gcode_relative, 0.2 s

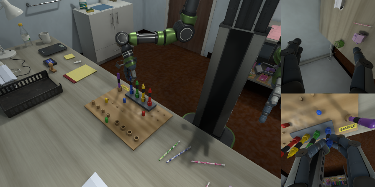R 386 -438 144, -1 0 -100, -32 -95 0, 10, tips 0 -14 146, 12 12 147, -12 14 147. L 546 221 406, 86 0 -51, -51 0 -86, 126, tips 0 75 145, 12 -74 147, -12 -74 147. Base. Camera 1047 142 775, -60 -46 -65, -60 80 -1

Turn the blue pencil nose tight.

T1 G91 G1 X0.0 Y0.0 Z0.0 A-0.3 B-0.2 C-25.0 S0.0
T1 M100 (thumb) 0.0 -1.5 -0.3
T1 M100 (index) 0.0 -1.2 -0.5
T1 M100 (middle) 0.0 1.9 -0.2
T2 G91 G1 X-0.4 Y0.2 Z0.1
